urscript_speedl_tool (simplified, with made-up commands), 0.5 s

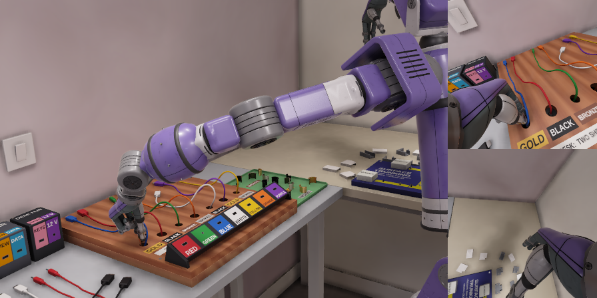R 520 207 1940, 10 88 -46, -22 47 85, 96, tips 15 -12 123, 21 106 124, 4 106 125, -13 107 122. L -232 581 1217, 29 95 11, 79 -17 -59, 0, tips 12 -41 125, 16 -52 126, 7 -44 66, -10 -41 59. Base. Camera 645, -1 29 96, 100 5 0

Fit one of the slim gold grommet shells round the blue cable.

right: speedl(in_tool([0.000, 0.000, 0.000, 0.00, 0.00, 0.00]), a=5)
right: rq_move(0)
right: set_thumb([0.000, 0.000, 0.000])
right: set_index([0.000, 0.000, 0.000])
right: set_middle([0.000, 0.000, 0.000])
right: set_ring([0.000, 0.000, 0.000])
left: speedl(in_tool([0.000, 0.000, 0.000, 0.00, 0.00, 0.00]), a=5)
left: rq_move(255)
left: set_thumb([0.000, 0.000, 0.000])
left: set_index([0.000, 0.000, 0.000])
left: set_middle([0.000, 0.000, 0.000])
left: set_ring([0.000, 0.000, 0.000])
set_base([0.000, 0.000, 0.000])
